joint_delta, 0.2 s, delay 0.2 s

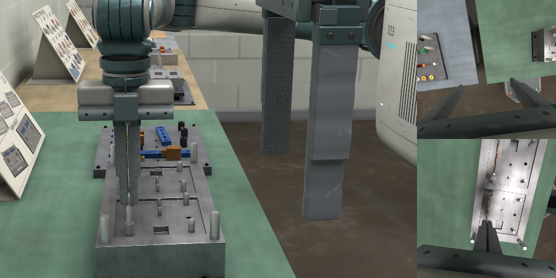R joints 95 2 -90 84 -85 91 -7, 580 111 98, 0 0 -100, -100 1 0, 2. L joints 126 76 -95 108 -72 116 -145, 446 504 278, 0 0 -100, 0 -100 0, 128. Torso joints 664. Base. Camera 570 937 435, -12 -95 -29, -99 12 1

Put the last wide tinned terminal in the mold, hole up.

R489500493502490491501498 B500500500
